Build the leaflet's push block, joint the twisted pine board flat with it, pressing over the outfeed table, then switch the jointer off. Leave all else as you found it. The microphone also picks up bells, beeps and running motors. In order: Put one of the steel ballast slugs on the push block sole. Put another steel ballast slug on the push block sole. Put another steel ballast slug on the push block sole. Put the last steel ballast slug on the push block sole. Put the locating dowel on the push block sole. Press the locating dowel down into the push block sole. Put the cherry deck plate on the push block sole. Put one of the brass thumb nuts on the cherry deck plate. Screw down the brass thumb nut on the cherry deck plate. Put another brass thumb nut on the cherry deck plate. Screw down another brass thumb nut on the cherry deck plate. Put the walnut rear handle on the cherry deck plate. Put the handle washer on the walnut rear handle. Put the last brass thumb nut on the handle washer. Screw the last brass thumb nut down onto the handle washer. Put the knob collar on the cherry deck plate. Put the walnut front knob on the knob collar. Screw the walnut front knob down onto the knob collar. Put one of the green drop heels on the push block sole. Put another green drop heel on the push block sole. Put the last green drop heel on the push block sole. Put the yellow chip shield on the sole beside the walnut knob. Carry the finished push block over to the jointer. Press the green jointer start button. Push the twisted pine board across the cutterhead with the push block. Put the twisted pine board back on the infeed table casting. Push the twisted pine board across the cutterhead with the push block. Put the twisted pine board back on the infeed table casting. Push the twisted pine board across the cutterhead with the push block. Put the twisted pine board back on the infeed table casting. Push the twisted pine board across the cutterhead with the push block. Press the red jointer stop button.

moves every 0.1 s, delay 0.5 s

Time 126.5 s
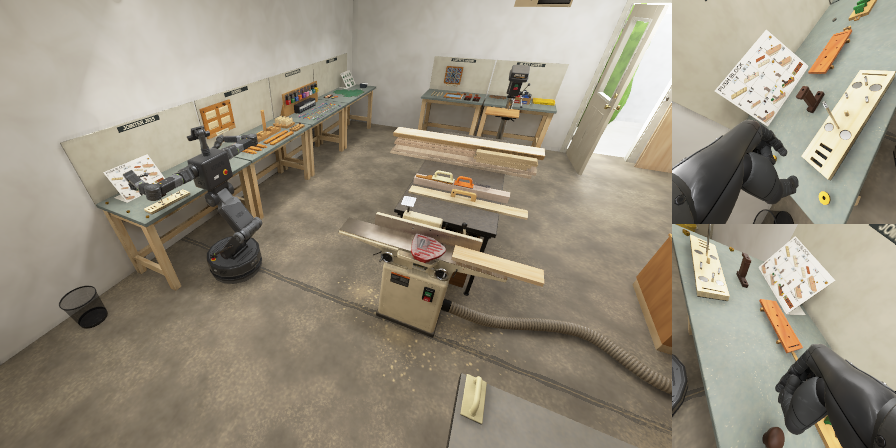C536 R198812948499600497402499483000t521544580i517548625m506544575r490540567l478538560e298766954 L110803774500600500557500418019t515477624i515429625m506457574r490460566l478460559e182762706

hold
hold
hold
hold
hold
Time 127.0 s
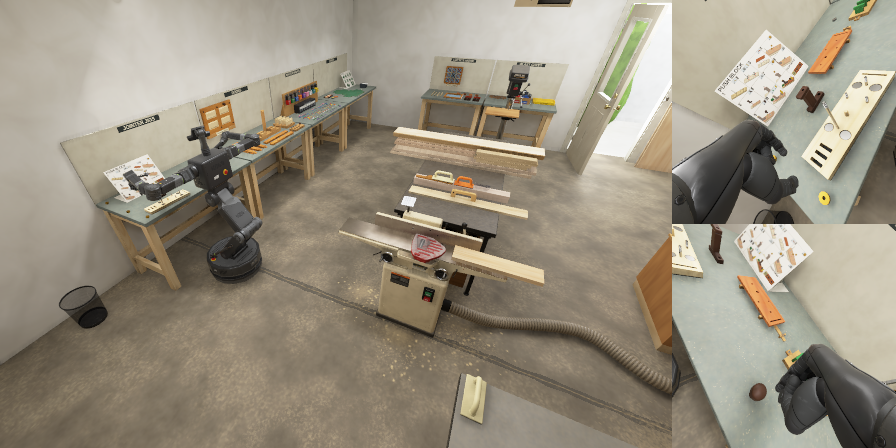C536 R208809966503600499400503498000t521544580i517548625m506544575r490540567l478538560e305765949 L110803774500600500557500418019t515477624i515429625m506457574r490460566l478460559e181762706

R497501500
hold
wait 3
B500494500
B500483500
B500470500
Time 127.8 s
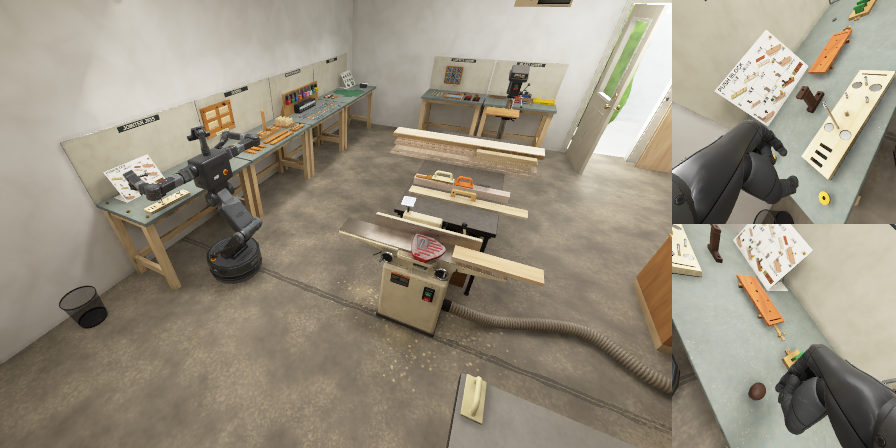C536 R208809966503600499400503498000t521544580i517548625m506544575r490540567l478538560e305765949 L110803774500600500557500418019t515477624i515429625m506457574r490460566l478460559e181762706

B500459500
B501449499
R501501504500500500500 B501444499
B501441500
B501442500
B501446500
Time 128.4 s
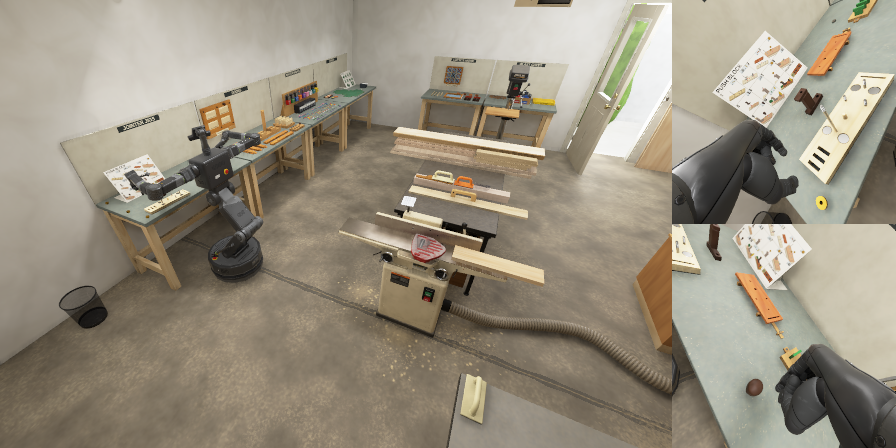C536 R209809968503600500400503498000t521544580i517548625m506544575r490540567l478538560e308765955 L111803777500600501557500418019t515477624i515429625m506457574r490460566l478460559e184762711

B501452500
B501459500
B501469500
B500482500
hold
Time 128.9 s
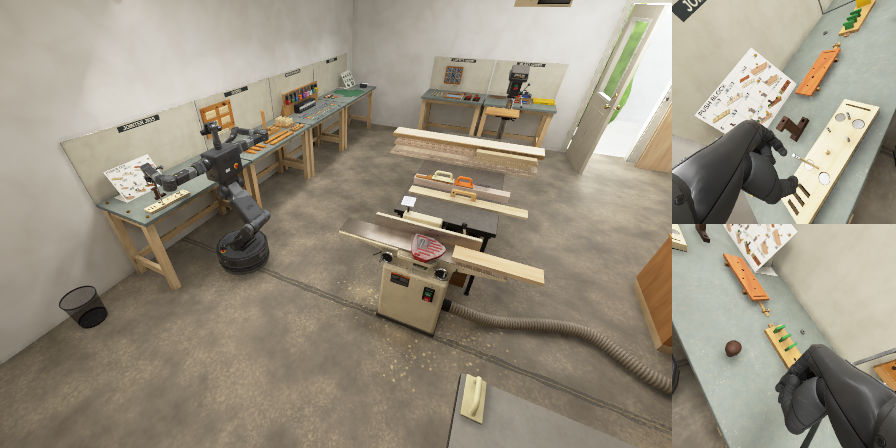C536 R225809999503600499400503498000t521544580i517548625m506544575r490540567l478538560e321765982 L126803807500600500557500418019t515477624i515429625m506457574r490460566l478460559e197762738

hold
hold
hold
hold
hold
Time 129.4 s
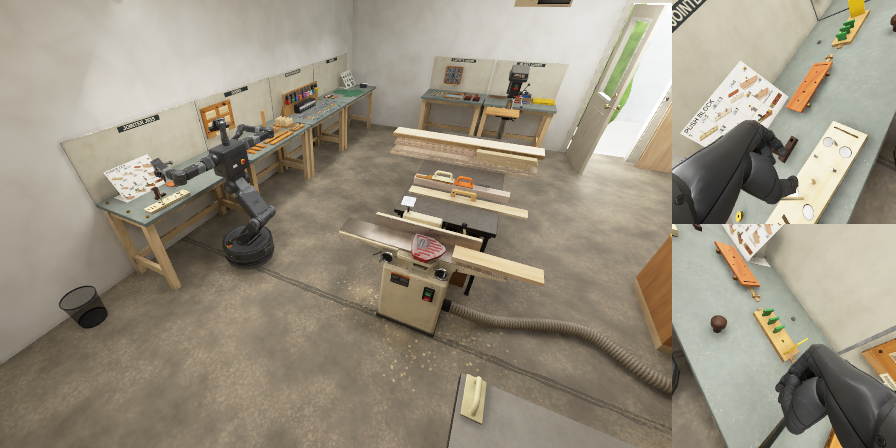C536 R233810999503600499400503498000t521544580i517548625m506544575r490540567l478538560e329765999 L135802826500600500556500417019t515477624i515429625m506457574r490460566l478460559e206762756

hold
hold
hold
hold
hold
